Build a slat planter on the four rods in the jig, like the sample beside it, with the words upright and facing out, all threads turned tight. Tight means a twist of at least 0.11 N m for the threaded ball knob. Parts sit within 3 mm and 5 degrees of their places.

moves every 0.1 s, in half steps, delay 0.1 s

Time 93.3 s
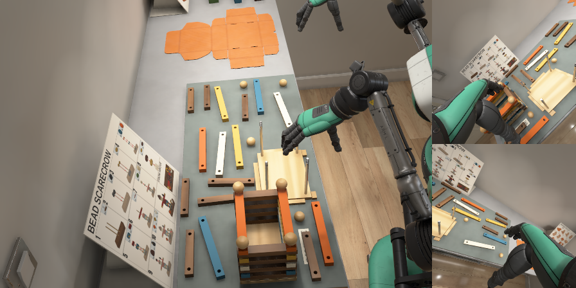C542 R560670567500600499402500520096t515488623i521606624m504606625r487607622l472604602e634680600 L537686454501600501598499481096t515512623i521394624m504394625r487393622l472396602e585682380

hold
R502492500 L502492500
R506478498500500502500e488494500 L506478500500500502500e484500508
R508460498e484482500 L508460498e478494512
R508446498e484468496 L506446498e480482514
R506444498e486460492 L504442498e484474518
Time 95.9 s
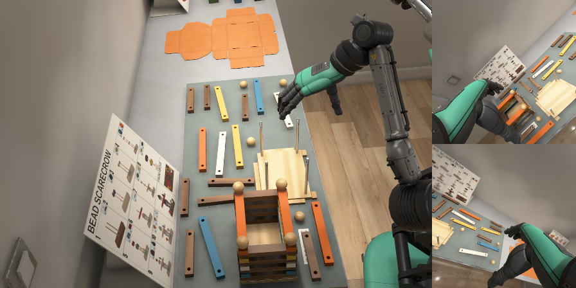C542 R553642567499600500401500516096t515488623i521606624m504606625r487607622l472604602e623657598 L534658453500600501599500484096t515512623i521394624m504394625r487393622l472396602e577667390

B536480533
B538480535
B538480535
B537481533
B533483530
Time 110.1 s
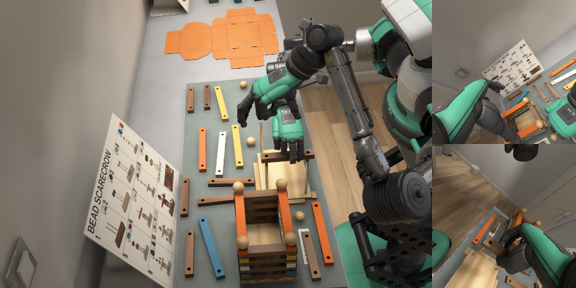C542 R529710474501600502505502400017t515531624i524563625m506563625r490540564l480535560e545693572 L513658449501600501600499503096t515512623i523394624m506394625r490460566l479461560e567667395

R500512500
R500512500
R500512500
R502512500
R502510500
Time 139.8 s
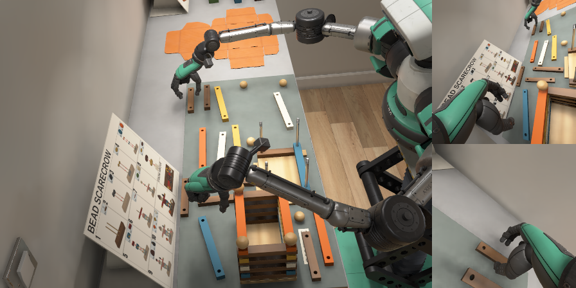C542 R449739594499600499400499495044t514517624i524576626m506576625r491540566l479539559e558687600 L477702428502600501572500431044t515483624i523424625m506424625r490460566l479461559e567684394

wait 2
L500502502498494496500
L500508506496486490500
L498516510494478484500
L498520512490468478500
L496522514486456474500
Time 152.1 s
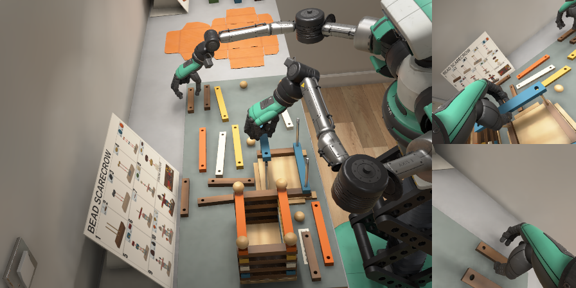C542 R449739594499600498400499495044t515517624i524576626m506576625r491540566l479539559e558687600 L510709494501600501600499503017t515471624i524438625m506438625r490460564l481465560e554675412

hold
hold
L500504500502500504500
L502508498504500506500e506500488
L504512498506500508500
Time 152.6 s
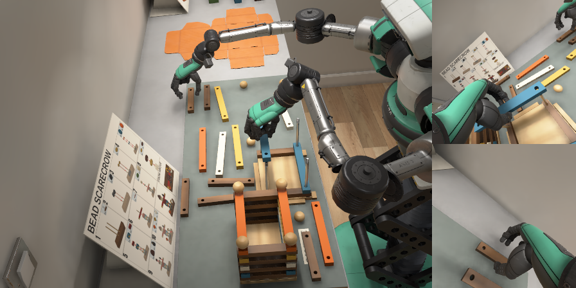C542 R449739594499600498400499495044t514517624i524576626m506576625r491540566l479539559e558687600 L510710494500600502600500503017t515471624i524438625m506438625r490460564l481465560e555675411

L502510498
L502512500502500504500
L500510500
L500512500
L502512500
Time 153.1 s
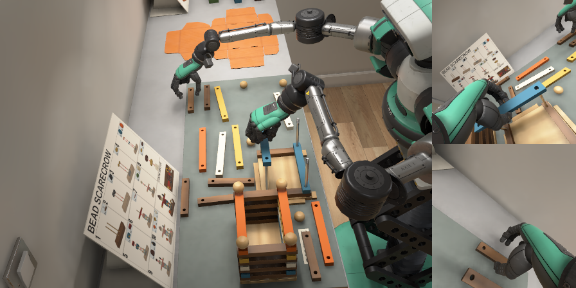C542 R449739594499600498400499495044t514517624i524576626m506576625r491540566l479539559e558687600 L511713494495600505600504503017t515471624i524438625m506438625r490460564l481465560e556676409

L502512500
L502510500
L502510500
L502508500
L502506502
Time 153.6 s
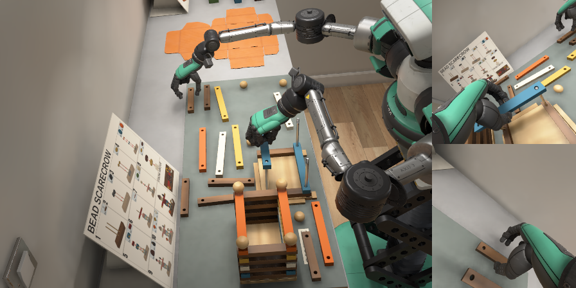C542 R449739594499600498400499495044t515517624i524576626m506576625r491540566l479539559e558687600 L511716494495600505600504503017t515470624i524438625m506438625r490460564l481465560e556678408

L502504502
L502504500
hold
hold
hold
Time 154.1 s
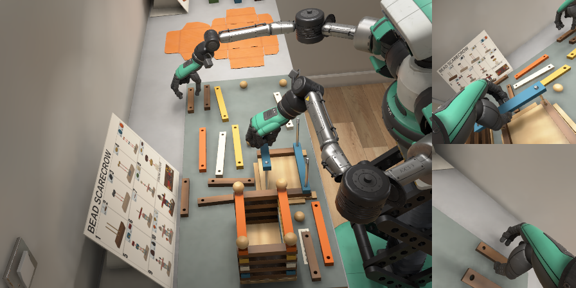C542 R449739594499600498400499495044t515517624i524576626m506576625r491540566l479539559e558687600 L511717494496600505600504503017t515470624i524438625m506438625r490460564l481465560e556678408

L500506500500500498500
L500516500500500496500
L500526500
L500534500
L500546500
L502554500e502518496
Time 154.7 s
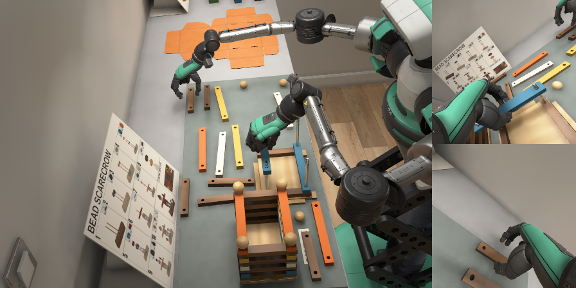C542 R449739594499600498400499495044t515517624i524576626m506576625r491540566l479539559e558687600 L511722494497600505600502503017t515470624i524438625m506438625r490460564l481465560e556681409

L502558498
L500558500
L500560500
L502556500
L502544498
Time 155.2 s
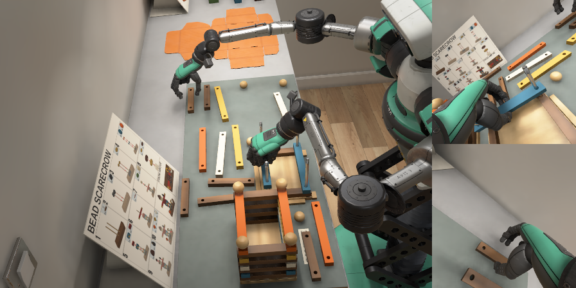C542 R449739594499600498400499495044t515517624i524576626m506576625r491540566l479539559e558687600 L511737494497600505600502503017t515470624i524438625m506438625r490460564l481465560e556687408

L500530500
L500516500
hold
hold
hold
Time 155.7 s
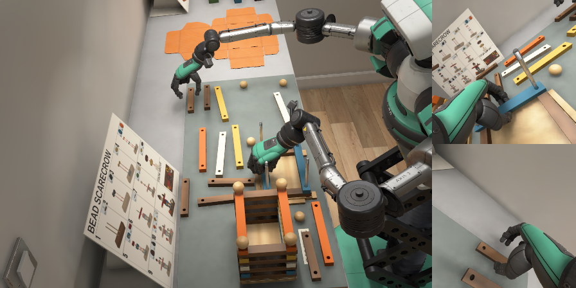C542 R449739594499600498400499495044t515517624i524576626m506576625r491540566l479539559e558687600 L511744494497600505600503503017t515470624i524438625m506438625r490460564l481465560e556690408

R502514500t500505500i500494500m500495500
R502530502
R502538502t500505500i500494500
R500534500t500505500i500494500m500495500
R500528500i500494500
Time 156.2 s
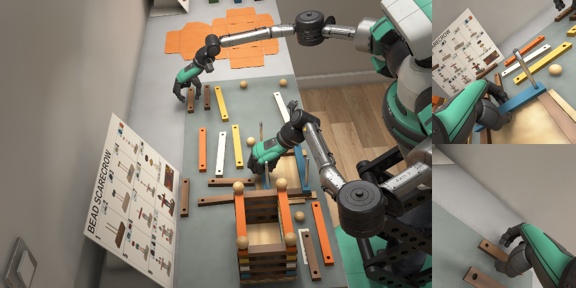C542 R449745594499600498400499495034t515522624i524570626m506571625r491540566l479539559e558689600 L511744494497600505600503503017t515470624i524438625m506438625r490460564l481465560e556690408

R500518500t500504500i500494500m500496500
R500508500t500505500i500494500m500495500
Rt500505500i500494500
Rt500505500i500494500m500495500
Rt501500500i499499499m500495500
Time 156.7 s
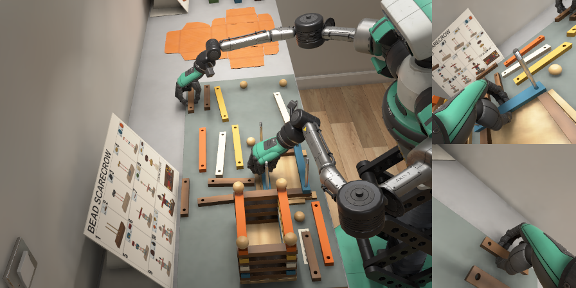C542 R449748594499600498400499495020t515527625i524562626m506564625r491540566l479539559e558691599 L511744494497600505600503503017t515470624i524438625m506438625r490460564l481465560e556690408

Ri499499499m500495500
Rt500504499i499496499m501500500
Rt501514496i499492498m500497498r500500499
Rt502524493i498488496m499493496r500500497l500500498
Rt503529490i498485495m499489495l501500497
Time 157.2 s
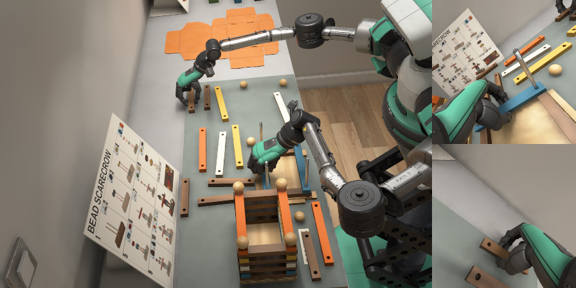C542 R449748594499600499400499495018t515528624i524560626m507561625r491540565l479539559e558691599 L511744494497600505600503503017t515470624i524438625m506438625r490460564l481465560e556690408

R500500500r500500497
R500502500t503527491r500500497l501501497
Rm499489495
Rr499500497l500500498
Rr499500497l500500498
R500502502
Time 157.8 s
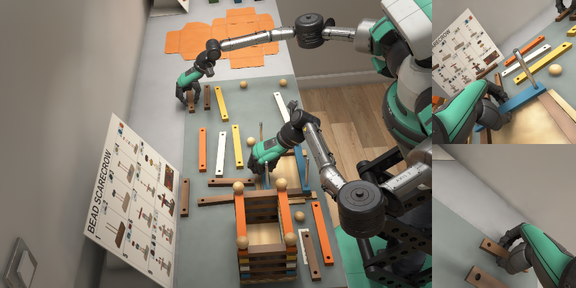C542 R449748594498600498400498495016t514529625i525560626m506561625r490540560l480539555e558691599 L511744494497600505600503503017t515470624i524438625m506438625r490460564l481465560e556690408

hold
Rt504527490i497487495r500501498l501499501
hold
hold
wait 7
R508476488500496500500 L500498500t501493498i499504499m500503499
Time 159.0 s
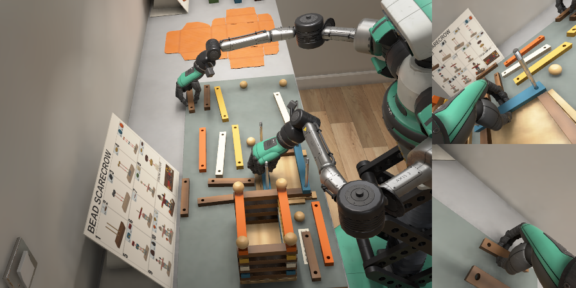C542 R449748594498600498400498495016t514529624i525560626m506561625r490541557l479538554e558691599 L511744494497600505600503503017t515470624i524438625m506438625r490460564l481465560e556690408

R520448472500490500500e516472528 L500492500t500499500i500501500m500501500
R536432444500480500500 L500468498500502500500t500501500i500499500m500499500e500480496
R554434420500472500500 L498438494500504500500t500501500i500498500m500498500e502466490
R564440404498468500500 L490410480500512500500t500502500i500497500m500497500e512456476
R566440402498466498500 L482394466500520500500t500502500i500497500m500497500e524454460
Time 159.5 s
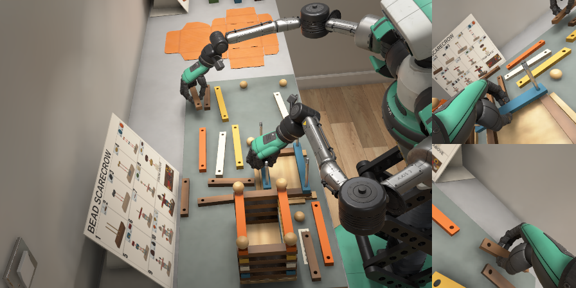C542 R458736581498600499402498480016t514529624i525560626m506561625r490541557l479538554e563686606 L510736493498600505600502501021t515472624i524436626m507436625r490460564l481465560e557687408

R564442400500464498500 L478388454500528500500t500508500i500491500m500491500r500500501l499499500e532456454
R564440400500464498500 L474392448500532500500t500509500i500489500m500489500l499498499e536460454
R564442400498466500500 L468404440498538498500r500500502l499497500
R564440402498466500500 L462418430498544498500l500497499
R564442402498464498500 L454444414498554498500l500498500
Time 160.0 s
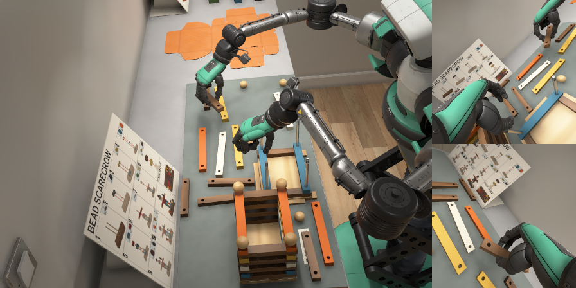C542 R474722556499600498412498452016t514529624i525560626m506561625r490541557l479538554e568681611 L504710480500600505596501473042t515482624i524424626m507424625r490460565l479463560e564677397

R562440400500464498500 L446468400498562500500
R562440398500464498500e486476486 L442482392498566500500
R564442398500464500500 L444488392498566500500
R564446402498464500500 L444496394498568502500
R566452400498464498500 L446512396498568502500
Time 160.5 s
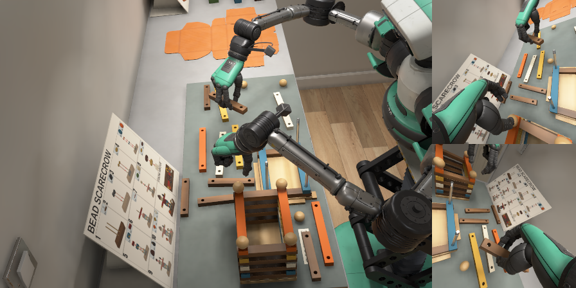C542 R491707531499600499431499427016t514529624i525560626m506561625r490541557l479538554e566677609 L490702454503600503569500428044t515482624i524424626m507424625r490460566l479461560e571678390

R566470398500464498500 L446530398498566502500
R568488392500464500500e468494464 L448544402498560502500
R570504392500462500500e466494458 L458542420498550502500
R572506392498462500500e464496452 L470532442498536502500
R572504392498462498500e462498444 L484514470496520502500
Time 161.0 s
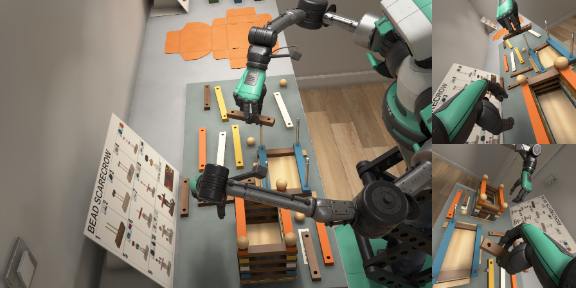C542 R508703505500600499458499409016t514529624i525560626m506561625r490541557l479538554e558674600 L479710431503600502524501403044t515482624i524424626m507424625r490460566l479461560e561681400

R572506392498462498500e460504436
R570506392500462500500e462500430 L500498498
R568510396500464500500e466502428
R554514420498472500500
R534522448498482500500
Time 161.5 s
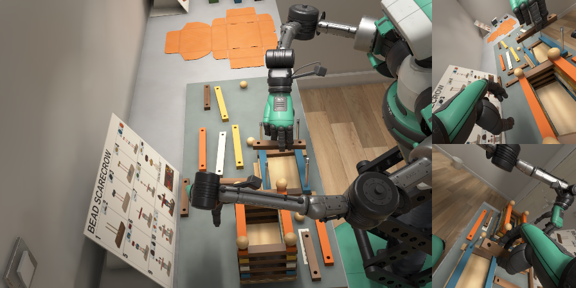C542 R526705478501600499490499401016t514529624i525560626m506561625r490541557l479538554e549674583 L477712428502600500519500402044t515482624i524424626m507424625r490460566l479461560e558680405

R516518478
hold
hold
R500498500
R500498500500498500500
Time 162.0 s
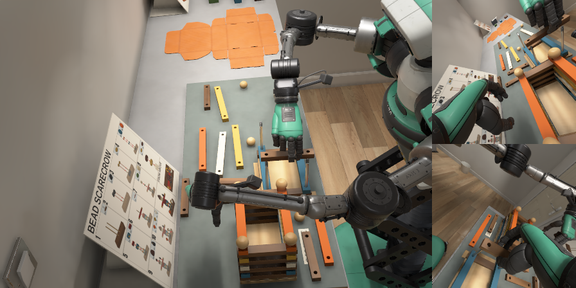C542 R529708473501600499495499400016t514529624i525560626m506561625r490541557l479538554e547676578 L477712428502600500519500402044t515482624i524424626m507424625r490460566l479461560e558680405

hold
R500502500498500500500
R500506500494500500500
R500510502492500500500
R500512504492500500500
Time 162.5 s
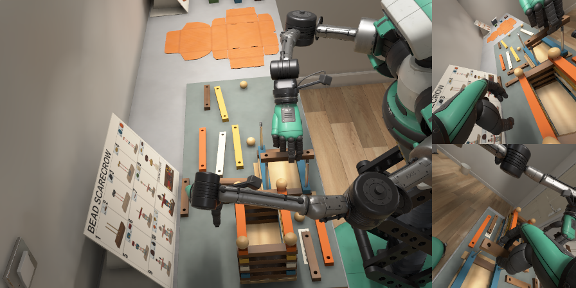C542 R529709473501600496496496400016t514529624i525560626m506561625r490541557l479538554e547677579 L477712428502600500519500402044t515482624i524424626m507424625r490460566l479461560e558680405

R502512502
R502512500
R500512500
R500512500
R500510500
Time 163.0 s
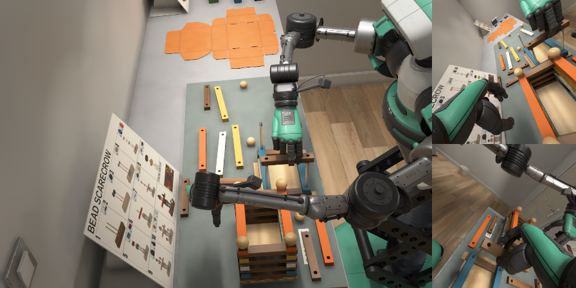C542 R529712473501600493496494400016t514529624i525560626m506561625r490541557l479538554e547679581 L477712428502600500519500402044t515482624i524424626m507424625r490460566l479461560e558680405

R502510500
R502510500
R500508500
R498506502
R498504502
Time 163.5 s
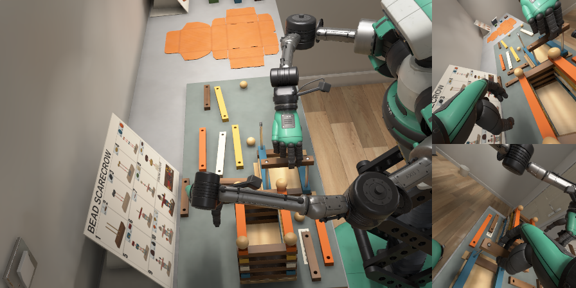C542 R529714473501600493496493400016t514529624i525560626m506561625r490541557l479538554e547681581 L477712428502600500519500402044t515482624i524424626m507424625r490460566l479461560e558680405

R500504500
hold
hold
hold
R502508500504500500500
R502516498506500500500
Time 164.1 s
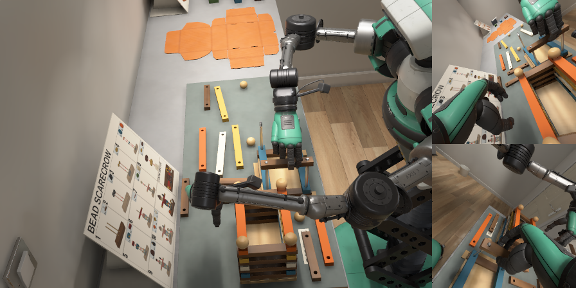C542 R529715473501600493496494400016t514529624i525560626m506561625r490541557l479538554e547681581 L477712428502600500519500402044t515482624i524424626m507424625r490460566l479461560e558680405

R502528498
R500538500502500500500e500508500
R500552500e500514502
R500560500
R502566500
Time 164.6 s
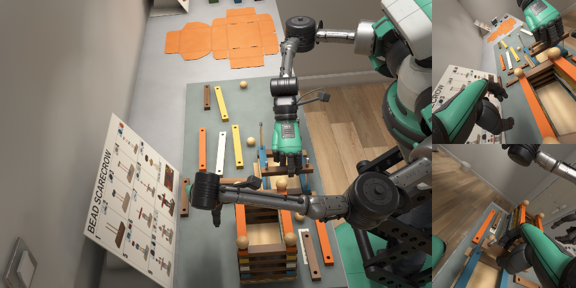C542 R529723473501600497496497400016t514529624i525560626m506561625r490541557l479538554e547683580 L477712428502600500519500402044t515482624i524424626m507424625r490460566l479461560e558680405

R500562500
R502550500
R502532500
R500516500
hold
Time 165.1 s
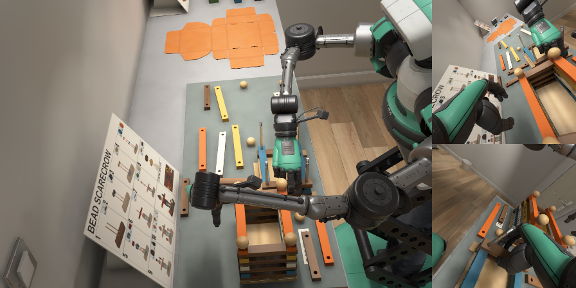C542 R529737473501600497496497400016t514529624i525560626m506561625r490541557l479538554e547690580 L477712428502600500519500402044t515482624i524424626m507424625r490460566l479461560e558680405

hold
R500500500t503520493i498490496m500492496l500499500 L500498500
R500494500t501507498i499497499m500497499l500500501
R500466502t500499500i500501500m500501500l500501500
R500434504500498500500t500499500i500501500l500501500e498468502
R500402514500492500500t500499500i500502500m500502500e500456508
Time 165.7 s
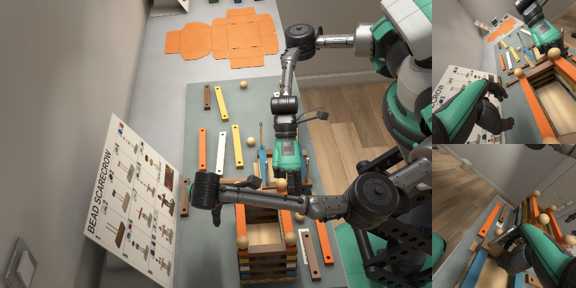C542 R529734473501600497496497400019t514527624i525561626m506563625r490541557l479539554e547687581 L477712428502600500519500402044t515482624i524424626m507424625r490460566l479461560e558680405

R502388532500484500500t500498500i500502500m500502500e504456516 L502498500
R504390558500472500500t500495500i500506500m500505500r500500502l501500501
R504408582500458498500t501490500i499512500m500510500r500498503l501500502
R504440606502446498500t501491500i499512499m500511500r500499505
R504466620502438500500l500500502
